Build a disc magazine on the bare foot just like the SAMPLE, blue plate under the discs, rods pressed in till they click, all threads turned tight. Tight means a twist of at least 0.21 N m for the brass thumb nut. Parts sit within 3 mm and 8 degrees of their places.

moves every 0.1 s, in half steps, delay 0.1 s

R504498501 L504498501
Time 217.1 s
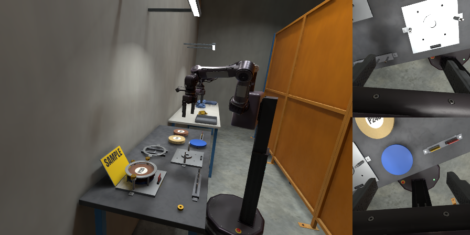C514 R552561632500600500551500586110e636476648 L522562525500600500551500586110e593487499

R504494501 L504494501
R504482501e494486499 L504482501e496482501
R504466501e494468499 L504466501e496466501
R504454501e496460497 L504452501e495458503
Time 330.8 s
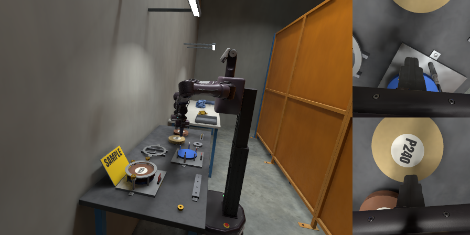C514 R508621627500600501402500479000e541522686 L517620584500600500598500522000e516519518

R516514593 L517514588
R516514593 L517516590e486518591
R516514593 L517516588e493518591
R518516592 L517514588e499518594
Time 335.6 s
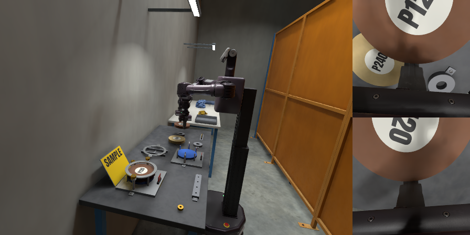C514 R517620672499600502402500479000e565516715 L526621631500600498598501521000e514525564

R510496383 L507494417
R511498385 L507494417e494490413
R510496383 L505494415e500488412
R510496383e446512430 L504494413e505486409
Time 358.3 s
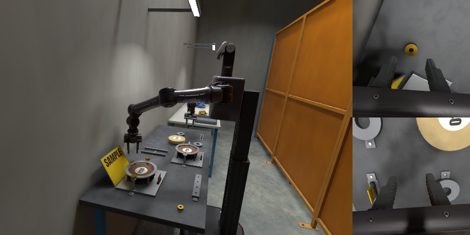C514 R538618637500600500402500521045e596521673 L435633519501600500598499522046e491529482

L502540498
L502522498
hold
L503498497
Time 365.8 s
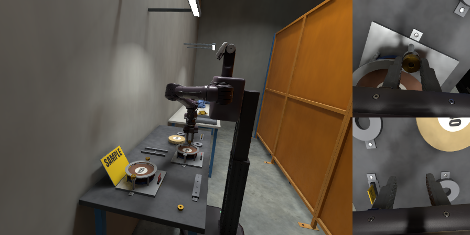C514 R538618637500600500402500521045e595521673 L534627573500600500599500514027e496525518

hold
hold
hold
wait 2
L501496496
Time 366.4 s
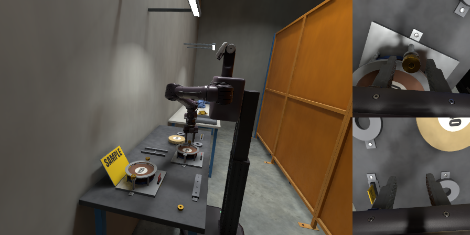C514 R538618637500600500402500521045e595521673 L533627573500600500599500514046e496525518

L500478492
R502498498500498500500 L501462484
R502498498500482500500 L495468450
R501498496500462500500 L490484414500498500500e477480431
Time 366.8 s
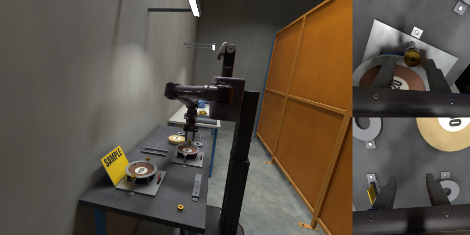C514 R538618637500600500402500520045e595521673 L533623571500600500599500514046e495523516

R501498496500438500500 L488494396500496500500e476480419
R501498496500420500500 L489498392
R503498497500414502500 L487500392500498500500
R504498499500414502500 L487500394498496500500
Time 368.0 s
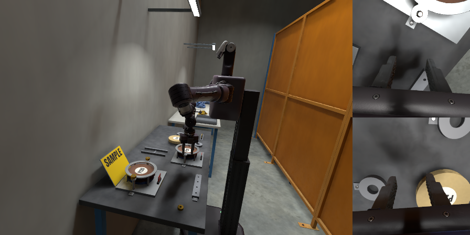C514 R538618637500600499501499400045e595520673 L524621503500600500598500521046e508519439

R497500439500414500500 L486498397
R496502427500416500500e416488498 L488500398500496500500
R495500421500416500500 L488502398e655522452
R495502421500414500500 L489502394500496500500e636506476
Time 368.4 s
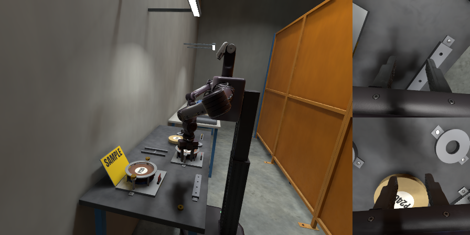C514 R537619624501600500563500422042e582519673 L521621480500600500597500523046e544522416

R495504421500414500500 L491500391498496500500e610490490
R495502421498414500500 L489498392
R497500421498414500500 L485498395498496500500
R497502423500414500500 L487498394
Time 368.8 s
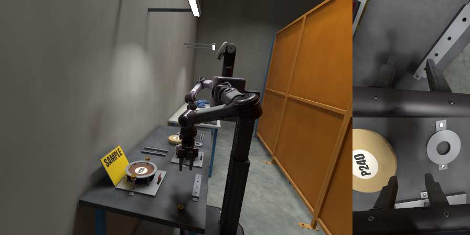C514 R536619606501600500598500479042e559517668 L519621457500600500597500526046e571522414

R495502421500414500500 L487498394500496502500e542502507
R497502421500414500500e409498430 L488500396e529504504
R497502423498414500500 L490508408498496500500e509502502
R496502423498414500500 L491520422498496500500e492500500
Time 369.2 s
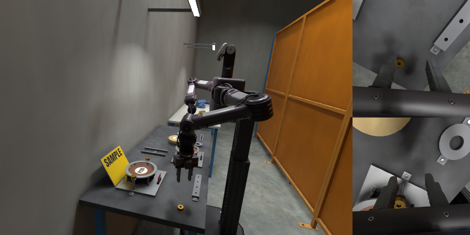C514 R535620589500600501589499545042e537517653 L515621433500600501596500528046e581522415

R498504435500428500500 L495538448
R500500451500448500500 L498548474
R501500475498472500500 L502554489498498500500
R501500494498490500500 L502556500
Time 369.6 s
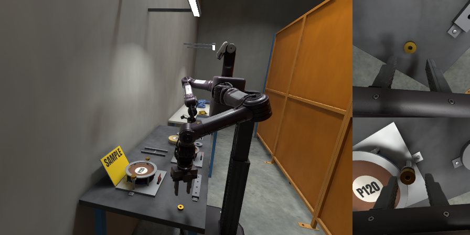C514 R534621573500600501553499585042e524517638 L514629420500600500595500530046e577522414

L503550503
L503540503
R502498502 L502524502
L502508500
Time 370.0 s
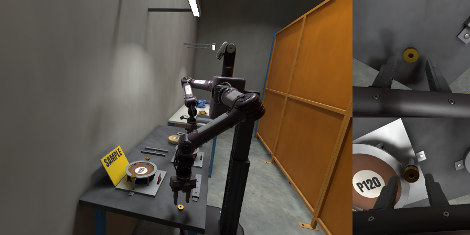C514 R533621573500600500549500587042e524517637 L514641420500600500595500531046e570522414

hold
hold
hold
R502500502
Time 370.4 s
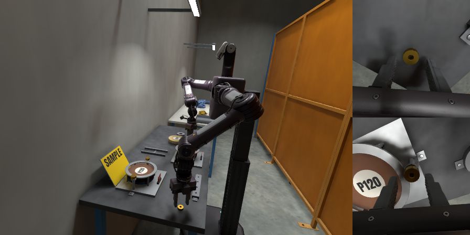C514 R534620573500600500549500587042e524517637 L514642419500600500595500531046e569522413

R502500502 L501498504
R503502505 L501498504
L501498504
hold
hold
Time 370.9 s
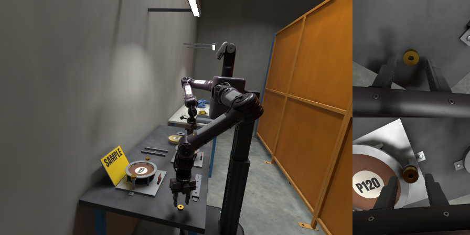C514 R534621573500600500549500587042e524517638 L514642420500600500595500531046e569522413

R502512500500492500500 L502510502
R502524500500486500500 L502520502
R502526500500484500500 L502522500e467494499
R500522502500484500500 L502520500e467490499
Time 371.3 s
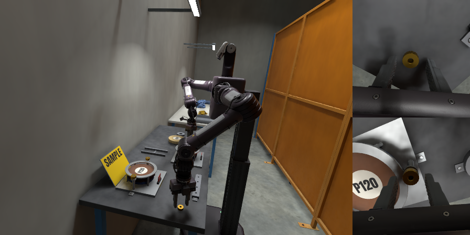C514 R534624573500600500545500590042e523519637 L514644420500600499595500531046e566522413

R502514502500490500500 L502512502e480498500
hold
hold
R502498502500500502460 L504498501500500500460
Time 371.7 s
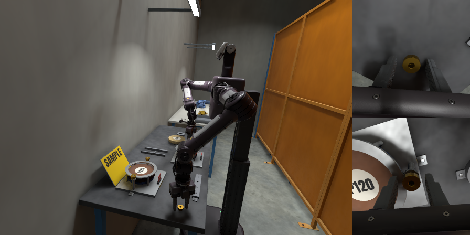C514 R533627573500600501537499593042e523521636 L513648420500600500595500531046e562521413

R502500502500500500460 L502498502500500500460
R502500502500500500460 L500498502500500500460
hold
L502498502500500500469
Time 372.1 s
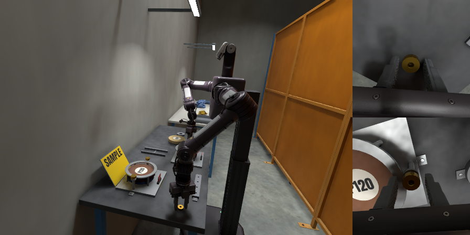C514 R534627573500600501537499593042e523521636 L513647420500600500595500531031e562521413

R502498502500500500467
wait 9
R502496502
hold
hold
L502476502
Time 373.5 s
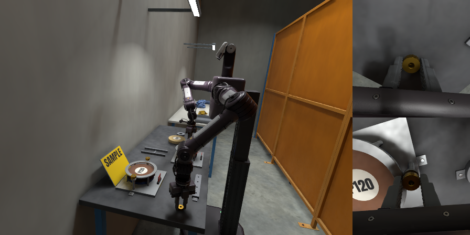C514 R534627573500600501537499593027e523521635 L513648420500600500595500531027e562521413

L502452502e528486498
Re498498498 L502434502500496500500e539482500
L502422502500492500500
L503416505500488500500
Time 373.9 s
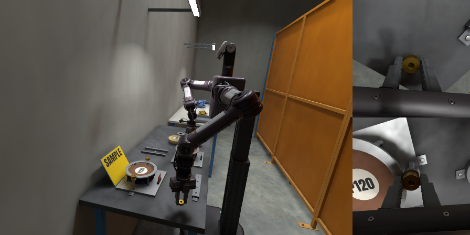C514 R534626573500600501537499593027e523520635 L513638420500600500595500532027e569519413

L503418516500486500500
L507436543500484500500
L510456574500484500500
L510476594500484498500e489508498
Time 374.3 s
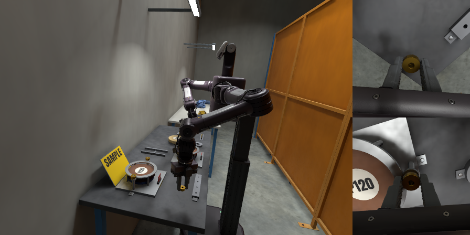C514 R534627573500600501537499593027e523520635 L514622424499600500591501542027e578516415

L512492602500484498500e474516495
L510498604500484500500
L512498604502484500500
L515498605502484500500
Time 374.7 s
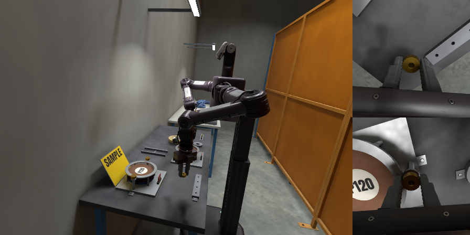C514 R533627573500600501537499593027e523520635 L516619446500600499585501553027e574518414

L513498606500484500500
L512498604500482500500
L512498604500482500500
L513500606502484500500
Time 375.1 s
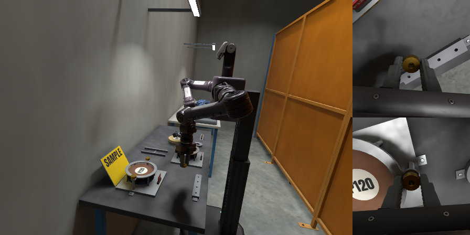C514 R534627573500600501537499593027e523520635 L518619469500600499578500563027e556520414

L513498606502484500500e367518545
L512498604500484500500e356512570
L512498604500484500500
L513498606500482500500
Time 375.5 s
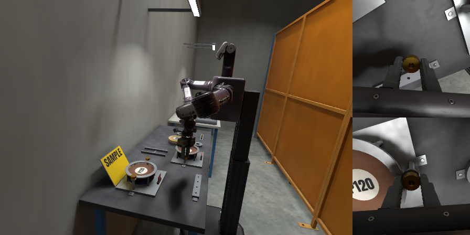C514 R533627573500600501537499593027e523521635 L520619492500600500569500572027e526524424

L513498606500482500500e391518618
L514498601502486500500e410500622
L514500591502492500500e431488617
L509510561500496502500e458492587
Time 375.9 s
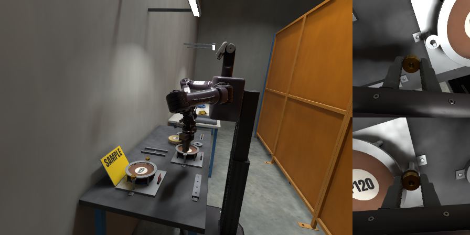C514 R533627573500600501537499593027e523521635 L522619515501600500560500580027e501527450

L505520532
L503514512
hold
hold
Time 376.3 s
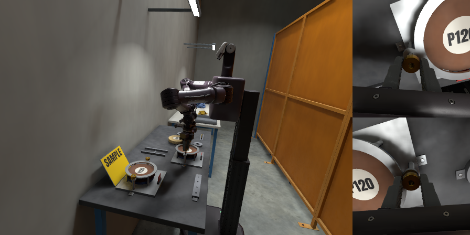C514 R534627573500600501537500593027e523521635 L523622524500600500558500581027e494527463

hold
hold
L504500499
hold
hold
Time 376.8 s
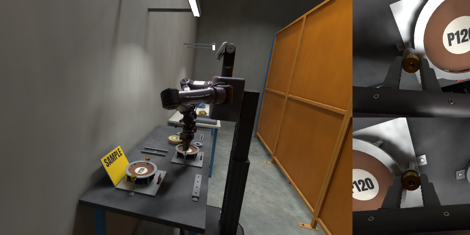C514 R534627573500600501537499593027e523521635 L523622524500600500558500581027e495527462

hold
L502506500
L500512500
L500512500
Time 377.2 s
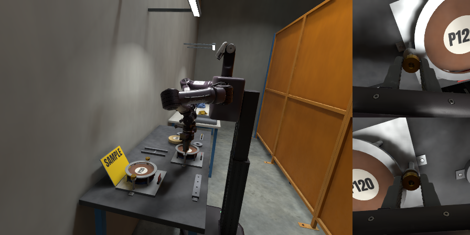C514 R534627573500600501537499593027e523521635 L523623524500600500558500581027e495527462

L502512500
L502512500
L502512502
hold
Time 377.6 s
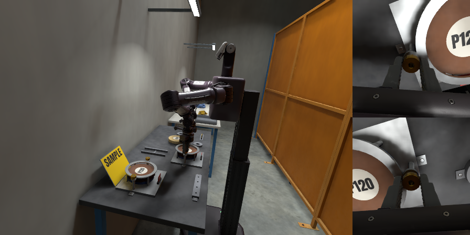C514 R534627573500600501537499593027e523521635 L523626524500600500558500581027e495529462

hold
R502500500500546500500 L502502500500546500500
R502500500500592500500 L502502500500592500500e496484509
R502498502500606500500 L502502500500606500500
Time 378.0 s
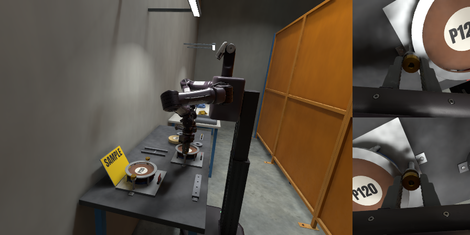C514 R534627573500600501559499581027e523522636 L523627524500600500576500565027e495529463

R502498502500606500500 L502502500500608500500
R502500502500608502500 L502502500500610500500e495480513
R502500502500608502500 L502502502500610500500
R502498502500608500500 L502500502498608500500
